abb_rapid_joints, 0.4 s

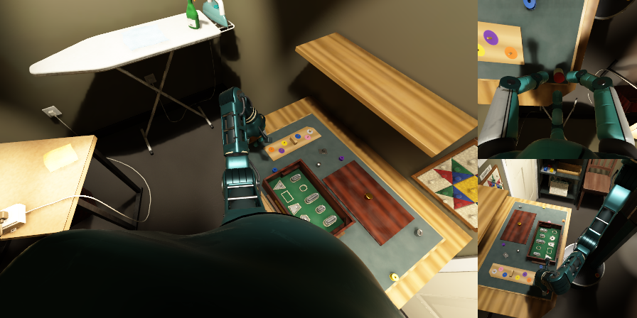R joints -30 38 73 -41 -108 -106, 534 192 104, -5 0 -100, -52 85 3, 35, tips 0 -26 152, 22 13 152, -23 13 153. Torso joints 686. Base. Camera 92 30 765, 47 22 -86, 43 -90 0
MoveAbsJ [-30.4,38.2,73.2,-40.6,-107.5,-106.1], vmax, fine, tool0;
g_MoveTo 35.1;
Set_thumb [0.0,-25.8,152.3];
Set_index [22.0,12.7,152.0];
Set_middle [-22.8,13.1,152.8];
Set_torso [685.6];
Set_base [0.0,0.0,0.0];

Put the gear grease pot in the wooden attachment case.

MoveAbsJ [-31.7,40.8,60.6,-38.6,-101.2,-97.9], vmax, fine, tool0;
g_MoveTo 34.8;
Set_thumb [0.0,-25.0,152.2];
Set_index [22.1,12.7,152.0];
Set_middle [-23.0,13.0,152.7];
